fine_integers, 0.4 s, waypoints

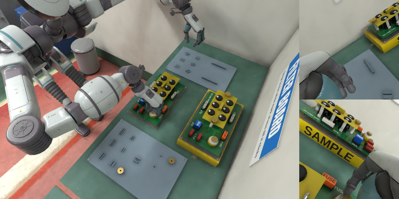R 765 -2 869, 4 0 -100, 100 -1 4, 8, tips 14 38 153, 30 76 155, 9 56 87. L 726 486 975, 1 -1 -100, -100 0 -1, 29, tips 22 -33 153, 34 -82 155, 9 -83 154. Base. Camera 1031 -477 1721, -31 50 -81, 84 54 2
76463,-186,86888,22091,21971,408,773,1445,3773,15331,2957,7562,15485,896,5610,8680,72595,48624,97538,-22215,22166,-194,2892,2178,-3313,15279,3389,-8218,15482,938,-8271,15422,0,0,0

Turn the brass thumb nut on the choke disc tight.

76411,-155,86949,22172,22042,238,1183,2182,3458,15259,2361,8111,15413,894,5606,8688,72588,48574,97582,-22214,22165,-196,2931,2188,-3321,15316,3387,-8226,15480,935,-8229,15423,40,18,-3
